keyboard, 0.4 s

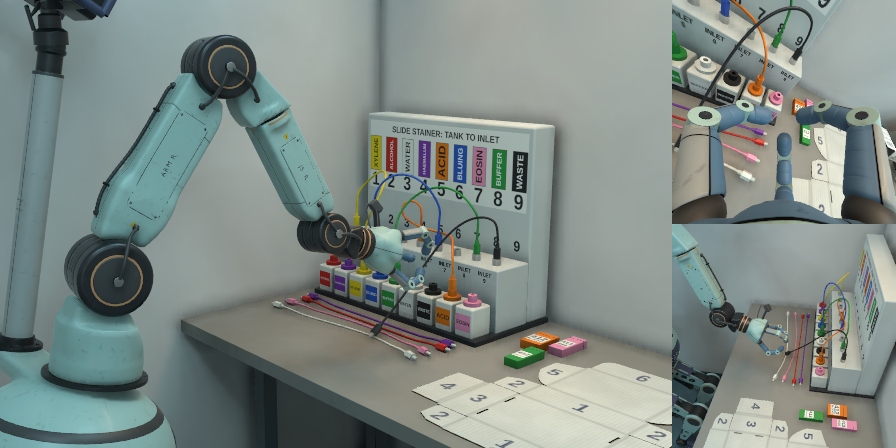R 167 419 1609, 76 35 54, 59 -2 -81, 30, tips 0 -23 132, 20 12 132, -20 12 133. Base. Camera 610, 0 21 98, 100 0 0

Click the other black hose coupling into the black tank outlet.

> a74 f54 w20 k13 q6 j9
